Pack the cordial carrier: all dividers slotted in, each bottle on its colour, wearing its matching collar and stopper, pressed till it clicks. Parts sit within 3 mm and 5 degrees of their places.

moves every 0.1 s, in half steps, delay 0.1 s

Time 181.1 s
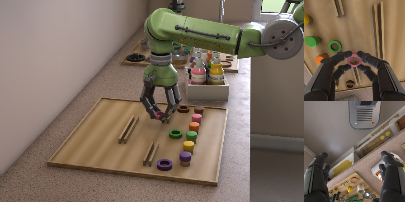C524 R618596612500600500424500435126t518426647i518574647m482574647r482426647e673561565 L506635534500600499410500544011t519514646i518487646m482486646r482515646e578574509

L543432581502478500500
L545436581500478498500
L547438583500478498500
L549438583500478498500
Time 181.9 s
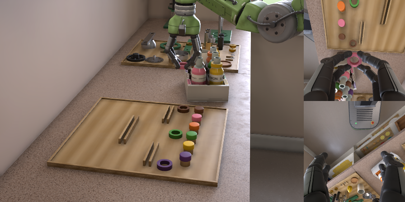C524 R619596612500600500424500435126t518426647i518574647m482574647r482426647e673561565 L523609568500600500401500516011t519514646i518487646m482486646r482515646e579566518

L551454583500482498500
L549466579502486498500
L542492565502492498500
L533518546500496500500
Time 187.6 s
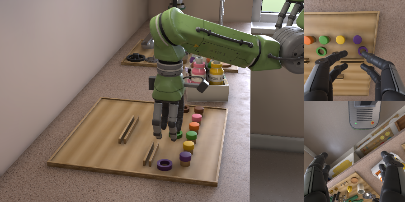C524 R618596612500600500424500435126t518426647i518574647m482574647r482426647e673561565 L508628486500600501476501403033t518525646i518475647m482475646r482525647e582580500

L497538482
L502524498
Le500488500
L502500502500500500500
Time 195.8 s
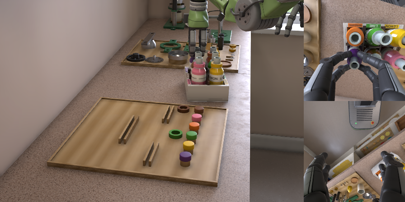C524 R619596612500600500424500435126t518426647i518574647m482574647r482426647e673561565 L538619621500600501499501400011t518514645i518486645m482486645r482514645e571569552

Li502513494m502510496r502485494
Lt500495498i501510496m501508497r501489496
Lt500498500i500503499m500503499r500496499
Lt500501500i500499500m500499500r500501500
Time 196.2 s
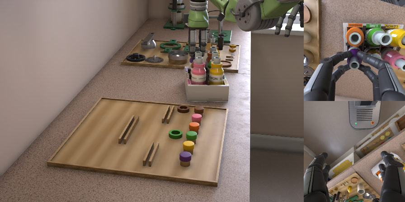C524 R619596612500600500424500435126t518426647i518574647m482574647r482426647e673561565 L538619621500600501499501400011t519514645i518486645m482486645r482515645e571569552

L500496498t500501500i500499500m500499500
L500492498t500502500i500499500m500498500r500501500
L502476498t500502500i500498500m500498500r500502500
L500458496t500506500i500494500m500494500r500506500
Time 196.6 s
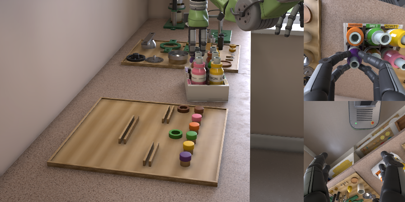C524 R619596612500600500424500435126t518426647i518574647m482574647r482426647e673561565 L538618621500600501499501400016t519516645i518484646m482483646r482517646e571569552

L499444488t499508500i500492500m500492500r500508500
L494444472t500506501i500493501m500494501r500506501
L485454445498502500500i500496501r500503501
L477468420
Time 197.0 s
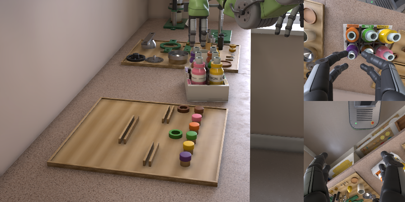C524 R619596612500600500424500435126t518426647i518574647m482574647r482426647e673561565 L537608618500600501499501400032t518524646i518476646m482476646r482524646e571568552

L472488398498504500500
L471502386500506500500
L471514382498508500500
L473518382498508500500
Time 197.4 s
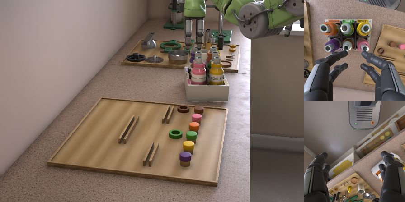C524 R619596612500600500424500435126t518426647i518574647m482574647r482426647e673561565 L532605597500600502496502400033t519524646i518476646m482475647r482525647e572571539

L473522384496508500500
L473526384498508500500
L473528384498508500500
L473532384498508500500
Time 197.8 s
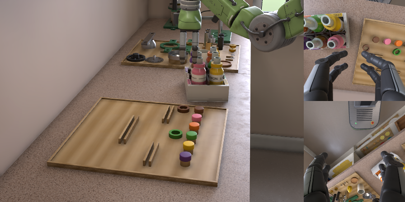C524 R619596612500600500424500435126t518426647i518574647m482574647r482426647e673561565 L526610574500600501490501401033t519524646i518476646m482475647r482525647e576575524

L475532386498506502500
L475536386498506502500
L477538390498508500500
L477542390498508500500
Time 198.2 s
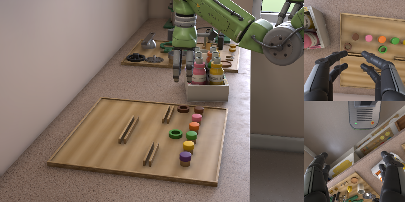C524 R619596612500600500424500435126t518426647i518574647m482574647r482426647e673561565 L521617551500600501485501401033t519524646i518476646m482475647r482525647e582579512

L479546392498508500500
L480548395498506502500
L482548405498504502500
L485548419
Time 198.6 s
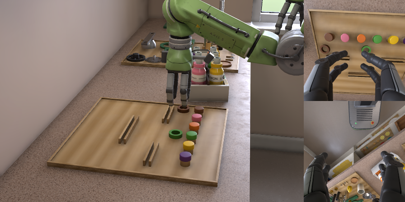C524 R619596612500600500424500435126t518426647i518574647m482574647r482426647e673561565 L517626529500600501480501402033t519524646i518476646m482476647r482525647e587583506

L491546449
L497542478
L500526496
L502510500
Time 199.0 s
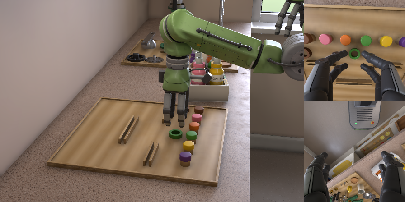C524 R619596612500600500424500435126t518426647i518574647m482574647r482426647e673561565 L515636520500600500479501402033t519524646i518476646m482476647r482525647e589586504

hold
hold
hold
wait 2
L502498500
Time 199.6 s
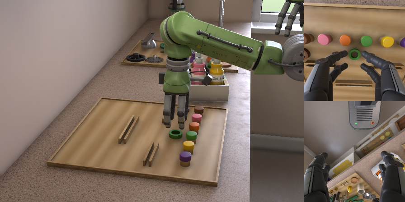C524 R619596612500600500424500435126t518426647i518574647m482574647r482426647e673561565 L515636520500600500480500402033t519524646i518476646m482476647r482525647e590586504

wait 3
L502510500
L500522498
L500532498
L500534498
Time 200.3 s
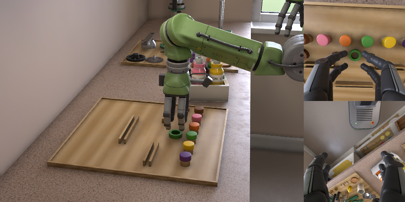C524 R619596612500600500424500435126t518426647i518574647m482574647r482426647e673561565 L515638520500600500480500402033t519524646i518476646m482476647r482525647e590586504

L502530498
L502520500
L502510500
hold
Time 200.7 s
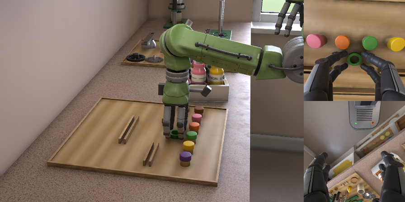C524 R618596612500600500424500435126t518426647i518574647m482574647r482426647e673561565 L515644520500600500480500402033t519524646i518476646m482476647r482525647e590587503

hold
Lt500498500i500503500m500503500r500497500
Lt500495500i500505500m500505500r500495500
Lm500505500r500495500
Lt500495500i500505500m500505500r500495500
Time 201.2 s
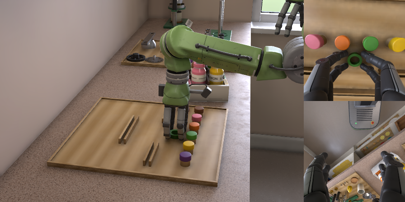C524 R619596612500600500424500435126t518426647i518574647m482574647r482426647e673561565 L515645520500600500480500402028t519522646i518478647m482478647r482523647e590587503

Lt500495500i500505500m500505500r500495500
Lt500495500i500505500m500505500r500495500
Lt500495500i500505500m500505500r500495500
Lt500501500i500501500m500500499r500498500
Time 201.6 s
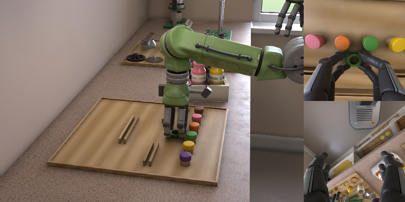C524 R619596612500600500424500435126t518426647i518574647m482574647r482426647e673561565 L515645520500600500480500402017t519516647i518483647m482483647r482517647e590587503

Lt500496498i500506497m500507497r500494497
Lt500492497i500512495m500514495r500488495
L502496500t500488495i500516493m500518493r500484493
L502478502m500515494
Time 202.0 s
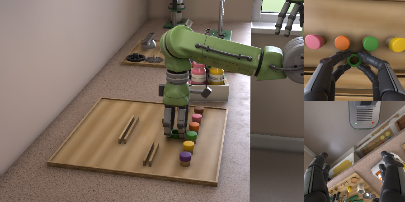C524 R619596612500600500424500435126t518426647i518574647m482574647r482426647e673561565 L515645520500600500480500402013t519515646i518486646m482485646r482515646e590587503

L505458510
L516442537
L528438566500498500500
L537438586500496500500
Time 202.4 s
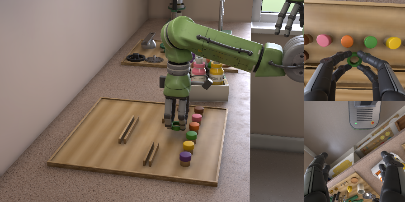C524 R618596612500600500424500435126t518426647i518574647m482574647r482426647e673561565 L516638524500600500480500402011t520514646i518486645m482487646r482514646e590586504

L540442595500494500500
L542444599500492498500
L542446599502492498500
L544446599502492498500
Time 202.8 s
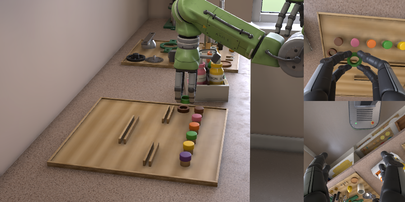C524 R619596612500600500424500435126t518426647i518574647m482574647r482426647e673561565 L524626542499600499484499401011t520513646i518486645m482487646r482514646e589584506

L546448599502492498500
L546450599500492498500
L546452599502492498500
L548452599502492500500
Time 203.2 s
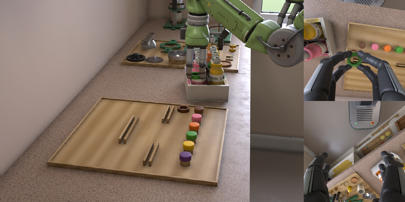C524 R619596612500600500424500435126t518426647i518574647m482574647r482426647e673561565 L532616563500600499489499401011t520513646i518486645m482487646r482514646e585580513

L548452599502492500500
L550454599502492498500
L548456599502492498500
L548462597502494500500
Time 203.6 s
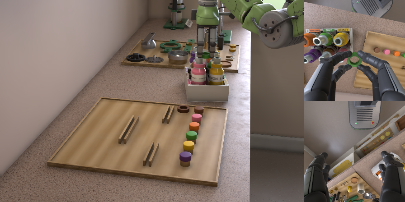C524 R619596612500600500424500435126t518426647i518574647m482574647r482426647e673561565 L542606584500600500495500400011t520513646i518486645m482487646r482514646e582571524

L546470593502496500500
L539488577
L529510556
L514528529
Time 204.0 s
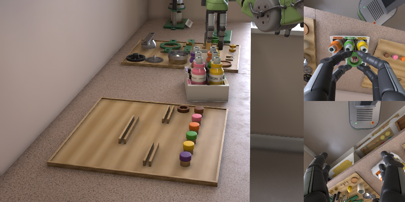C524 R619596612500600500424500435126t518426647i518574647m482574647r482426647e673561565 L551601603500600499498499400011t520513646i518486645m482487646r482514646e580566537

L506536508
L500524498
L500508496
L500498498500498500500t498490496i501514495m501513495r501485494
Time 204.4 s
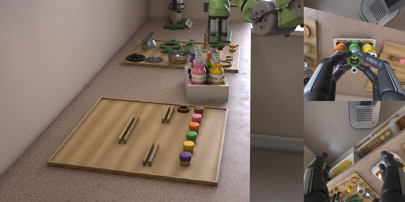C524 R619596612500600500424500435126t518426647i518574647m482574647r482426647e673561565 L553607607500600500498500400011t520513646i518486645m482487646r482514646e581570540

Li501514495m501513495r501485494e505458486
Li501514494m501513495r501485494e505460486
Li501514494m501514494r501486494
Li501514494m501514494r501486494
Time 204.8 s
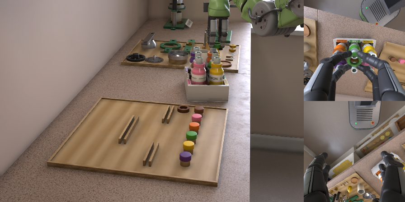C524 R619596612500600500424500435126t518426647i518574647m482574647r482426647e673561565 L553607607500600500499500400011t519513646i518486646m482486646r482514646e580570540

L500500496i501514494m501514494r501486494
L498512496i501514494m501514494r501486494
L498524498i501514494m501514494r501486494e500510496
L500528498502500498500i501514494m501514494r501486494e500510494
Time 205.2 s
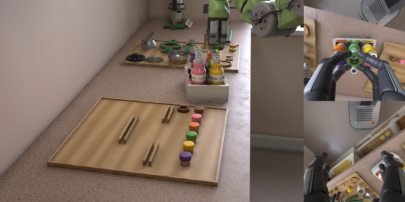C524 R619596612500600500424500435126t518426647i518574647m482574647r482426647e673561565 L552608607500600500499500400011t519513646i518486646m482486646r482514646e580571540

L500528498i501514494m501514494r501486494
L500530496i501514494m501514494r501486494
L500532496i502514494m502514494r502486494
L502530496i502514494m502514494r502486494
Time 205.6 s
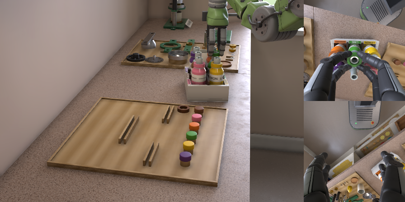C524 R619596612500600500424500435126t518426647i518574647m482574647r482426647e673561565 L552615607501600500499500400011t519513646i518486646m482487646r482514646e581573539

L502522498i502514494m502514494r502486494
L502512500i502514494m502514494r502486494
Li502514494m502514494r502486494
L500498498i502514494m502514495r502486495
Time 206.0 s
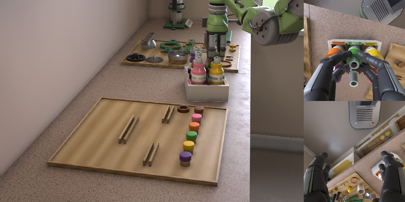C524 R619596612500600500424500435126t518426647i518574647m482574647r482426647e673561565 L552619607501600500499500400011t519513646i518486646m482487646r482514646e581576538

Li502514494m502514495r502486495
Lt499493497i501511496m501510496r501489496
Lt500497499i500504499m500504499r500496499
Lt500501500i500499500m500499500r500501500
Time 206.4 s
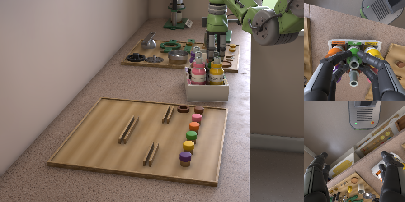C524 R619596612500600500424500435126t518426647i518574647m482574647r482426647e673561565 L552619607501600500499500400012t519514646i518486646m482486646r482514646e581576538

L500496498t500501500i500499500
L502494498t500502500i500499500m500498500r500502500
L502476498t500502500i500498500m500498500r500502500
L500458496t499506500i500495500m500494500r500505500
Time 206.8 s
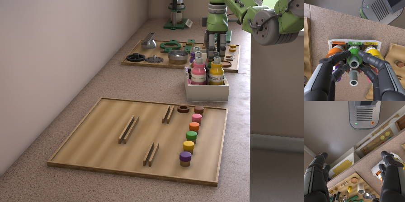C524 R619596612500600500424500435126t518426647i518574647m482574647r482426647e673561565 L552618606501600500499500400016t520516646i518484646m482484647r482517646e581576538

L493442488t499508501i500491500m500491500r500508500
L484442473t499506500i500493500m500493500
L467454448498504500500i500496500r500504500
L451474421498508500500t500501500i500499500m500499500
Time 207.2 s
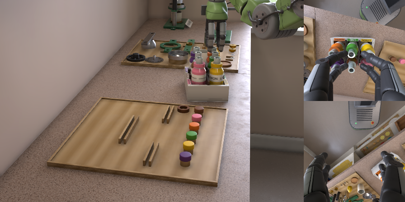C524 R619596612500600500424500435126t518426647i518574647m482574647r482426647e673561565 L551608604501600501499501400031t519523647i518476646m482477647r482523646e580571537

L440498404500510502500
L438518400500512502500
L440538404498514500500
L443552410498514500500
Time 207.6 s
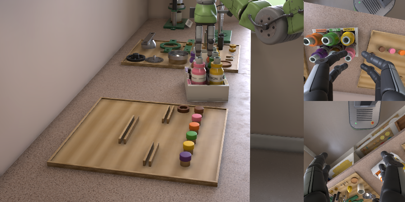C524 R619596612500600500424500435126t518426647i518574647m482574647r482426647e673561565 L538608584500600501491501400033t519524647i518475646m482476647r482525646e580571526

L447568419498512502500
L452580427498512502500
L456586437500510502500
L461584446500508502500
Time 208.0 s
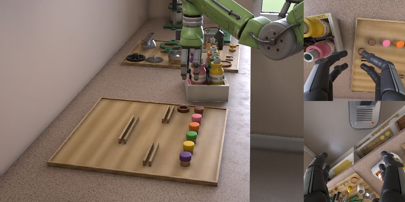C524 R619596612500600500424500435126t518426647i518574647m482574647r482426647e673561565 L528622568501600500482500402033t519524647i518475646m482476647r482525646e581578517

L476570464
L491552483500502502500
L500528496
L502510498
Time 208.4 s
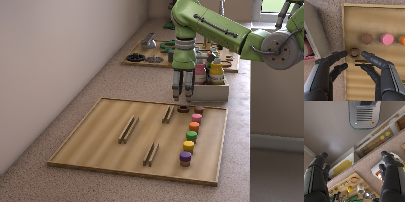C524 R618596612500600500424500435126t518426647i518574647m482574647r482426647e673561565 L523636562500600500479500402033t519524647i518475646m482476647r482525646e582583514

Le500464500
Le500464500
hold
hold
L500518498
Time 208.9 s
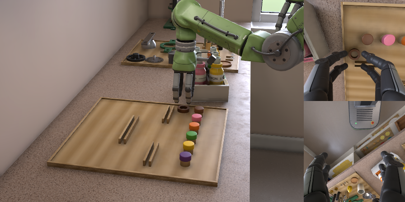C524 R619596612500600500424500435126t518426647i518574647m482574647r482426647e673561565 L523636562500600500479500402033t519524647i518475646m482476647r482525646e583583513

L500538498
L502544498
L502534500
L502520500
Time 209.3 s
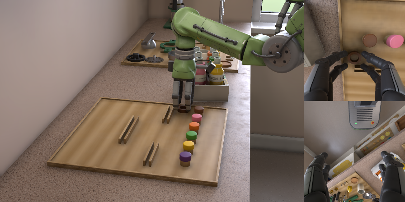C524 R619596612500600500424500435126t518426647i518574647m482574647r482426647e673561565 L523643562500600500479500402033t519524647i518475646m482476647r482525646e583585513

hold
hold
hold
Lt500495500i500505500m500505500r500495500
hold
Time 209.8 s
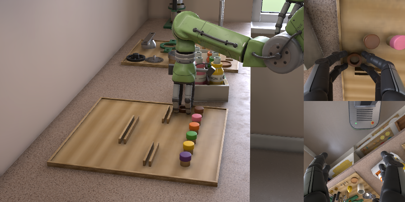C524 R619596612500600500424500435126t518426647i518574647m482574647r482426647e673561565 L523645562500600500479500402033t519524647i518475646m482476647r482525646e583585513

Lt500495500i500505500m500505500
Lt500495500i500505500m500505500r500495500
Lt500495500i500505500m500505500
Lt500495500i500505500m500505500r500495500
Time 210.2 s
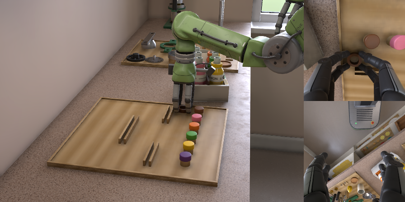C524 R619596612500600500424500435126t518426647i518574647m482574647r482426647e673561565 L523645562500600500479500402019t519517647i518482646m482482647r482518646e583585513

Lt499500500i500505500m500501500r500495500
Lt500498499i500503499m500504499r500497499
Lt500493497i500509496m500510496r500492496
Lt500488496i500514494m500516494r500486494
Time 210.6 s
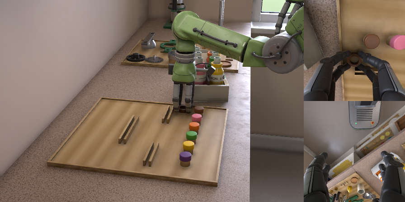C524 R619596612500600500424500435126t518426647i518574647m482574647r482426647e673561565 L523645562500600500479500402015t518516647i518484647m482484647r482516647e583585513

L502488500t500488495i500515493m500516493r500485493
L502468500t500490496r500485494
L503440510
L504416526500496500500i500514495
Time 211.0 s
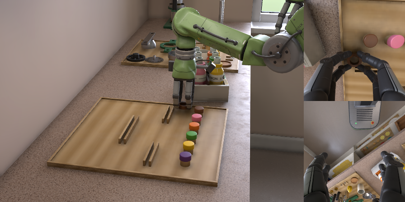C524 R618596612500600500424500435126t518426647i518574647m482574647r482426647e673561565 L523641562500600500479500402010t519513646i518486645m482486646r482514645e583585513

L509402545498492500500
L513396557500490500500
L516402565500488498500
L522410573500488498500
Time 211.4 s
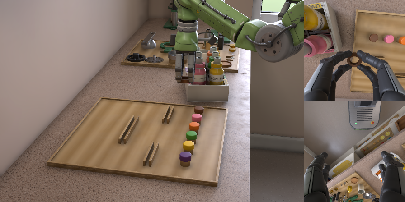C524 R619596612500600500424500435126t518426647i518574647m482574647r482426647e673561565 L525621572499600500485500401010t520513646i518486646m482486646r482514645e579580518

L527418582500488498500
L533428588500488500500
L536438592500488500500
L540448593500490500500
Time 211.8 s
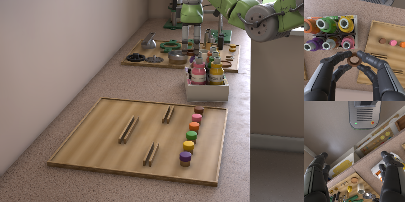C524 R619596612500600500424500435126t518426647i518574647m482574647r482426647e673561565 L530606589500600500493500400010t520513646i518486646m482486646r482514645e574570530

L537468582502492500500
L534498566502494500500
L524524542
L511536517
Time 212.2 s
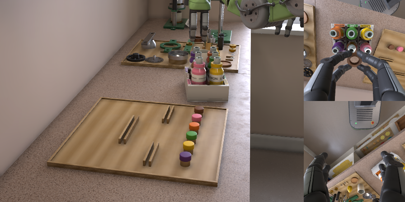C524 R619596612500600500424500435126t518426647i518574647m482574647r482426647e673561565 L537602605500600499499499400010t520513646i518486646m482486646r482514645e573565542

L504532502
L500516496
L500504496
hold
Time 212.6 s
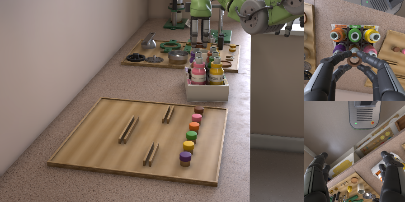C524 R619596612500600500424500435126t518426647i518574647m482574647r482426647e673561565 L538607607500600500499500400010t520513646i518486646m482486646r482514645e574569543

Le504458492
Le502458492
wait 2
L502510498500500498500t498491496i501514494m501514495r501486495
L502522498i501514494m501514495r501486495
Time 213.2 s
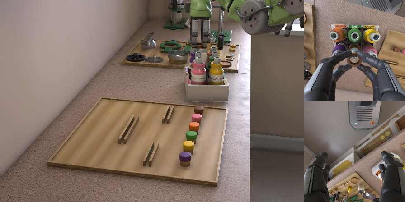C524 R619596612500600500424500435126t518426647i518574647m482574647r482426647e673561565 L538607607500600500499500400010t520513646i518487646m482486646r482514645e574570543

L502528498i501514494m501514494r501486494
L500526500500500500500i501514494m501515494r501486494
L500530500i501514494m501515494r501486494
L500532498i501514494m501514494r501486495
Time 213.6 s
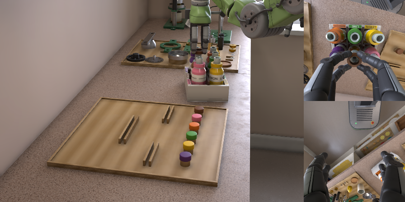C524 R619596612500600500424500435126t518426647i518574647m482574647r482426647e673561565 L538613607501600500499500400010t519513646i518487646m482486646r482514646e574572542

L500530498i501514494m501514494r501486495
L500520498i501514494m501514494r501486495
L500512498i501513494m501514494r501486494
Li501513495m501514494r501486494
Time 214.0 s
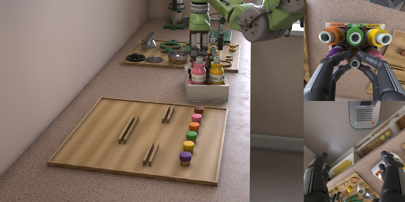C524 R619596612500600500424500435126t518426647i518574647m482574647r482426647e673561565 L538619607501600500499500400010t519513646i518487646m482486646r482515646e574574542

Lt499490496i501513495m501514494r501486494
Li501513495m501515494r501486494
Li501513494m501515494r501486494
Li501514494m501515494r501486494
L500498496i501514494m501515494r501486494
Li501513495m501515494r501486495
Li501513495m501515494r501486495
